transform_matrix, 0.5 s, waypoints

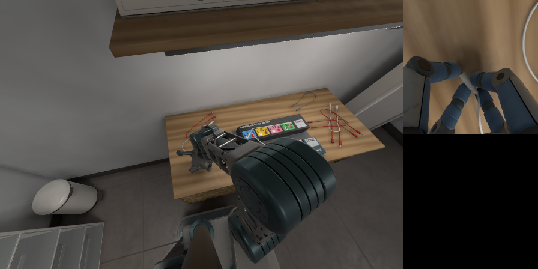R 0 433 35, 0 0 -100, 86 51 0, 36, tips 0 -33 158, 12 0 158, 0 22 160, -13 0 158. Base. Head 78 60. Camera -46 229 698, 10 49 -87, 98 -21 0
matrix: -0.509 0.861 -0.001 0.000 0.861 0.509 -0.004 0.433 -0.003 -0.003 -1.000 0.035; gripper: 0.036; thumb: 0.000 -0.033 0.158; index: 0.012 0.000 0.158; middle: 0.000 0.022 0.160; ring: -0.013 0.000 0.158
base: 0.000 0.000 0.000
head: 1.363 1.048

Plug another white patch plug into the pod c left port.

matrix: -0.509 0.861 -0.001 0.000 0.861 0.509 -0.004 0.433 -0.003 -0.003 -1.000 0.036; gripper: 0.012; index: -0.005 0.000 0.148; middle: 0.000 0.005 0.153; ring: 0.004 0.000 0.149
